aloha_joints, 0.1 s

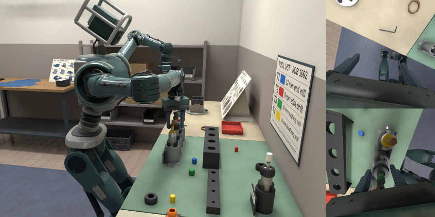R joints 99 52 -96 124 -85 87 149, 366 -183 135, 0 0 -100, -97 -23 0, 51. L joints -27 127 42 126 121 -78 54, 341 239 231, 0 0 -100, 0 -100 0, 110. Torso joints 398. Base. Camera 286 -1251 512, 2 96 -27, 100 -3 0
[-0.478, 2.214, 0.730, 2.197, 2.116, -1.363, 0.946, 1.00, 1.732, 0.912, -1.682, 2.170, -1.478, 1.527, 2.593, 0.46, 0.398, 0.000, 0.000, 0.000]

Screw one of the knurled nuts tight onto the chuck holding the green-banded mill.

[-0.478, 2.214, 0.730, 2.197, 2.116, -1.363, 0.946, 1.00, 1.710, 0.912, -1.660, 2.169, -1.485, 1.540, 2.176, 0.46, 0.398, 0.000, 0.000, 0.000]
